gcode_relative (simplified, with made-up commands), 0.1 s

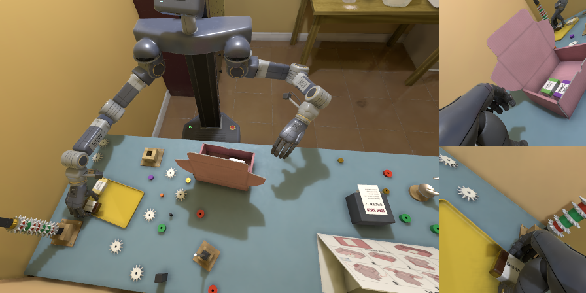R 724 -417 785, 10 -2 -99, 98 -16 10, 52, tips 15 13 125, 21 80 125, 4 80 125, -13 81 122, -28 82 109. L 478 390 913, 25 -19 -95, -75 59 -31, 62, tips 15 -8 124, 21 -85 126, 4 -85 125, -13 -85 122, -28 -88 109. Base. Camera 885 208 1641, -49 -8 -87, -6 100 -6

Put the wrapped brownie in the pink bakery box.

T1 G91 G1 X0.0 Y0.0 Z0.0 A0.0 B0.0 C0.0 S44.6
T1 M100 (thumb) 0.0 1.2 0.0
T1 M100 (index) 0.0 -1.5 0.0
T1 M100 (middle) 0.0 -1.5 0.0
T1 M100 (ring) 0.0 -1.5 0.0
T1 M100 (little) 0.0 -1.5 -0.1
T2 G91 G1 X0.0 Y0.0 Z0.0 A0.0 B0.0 C0.0 S61.8
